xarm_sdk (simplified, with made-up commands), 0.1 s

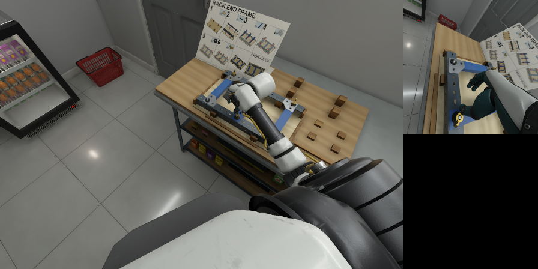R 476 -391 103, 0 0 -100, 99 -13 0, 44, tips 20 17 125, 24 76 125, 6 76 125, -10 40 66, -21 39 59. Base. Head -26 57. Camera 54 -34 709, 48 -23 -84, -44 -90 0
arm.set_servo_cartesian([475.6, -390.9, 102.9, -179.9, 0.0, 82.5])
arm.set_gripper_position(389)
arm.move_thumb(20.4, 17.4, 124.6)
arm.move_index(24.2, 76.2, 125.1)
arm.move_middle(6.3, 76.5, 125.5)
arm.move_ring(-10.3, 40.3, 65.6)
arm.move_little(-21.1, 39.1, 59.3)
base.move(0.0, 0.0, 0.0)
head.move(-25.9, 57.3)

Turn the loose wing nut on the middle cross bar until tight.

arm.set_servo_cartesian([465.9, -401.5, 102.2, -179.9, -0.1, 87.0])
arm.set_gripper_position(346)
arm.move_thumb(16.0, 22.3, 123.8)
arm.move_index(24.2, 76.0, 125.1)
arm.move_middle(6.4, 76.3, 124.9)
arm.move_ring(-10.3, 40.2, 65.6)
arm.move_little(-21.6, 39.0, 59.5)
base.move(0.0, -0.2, 0.0)
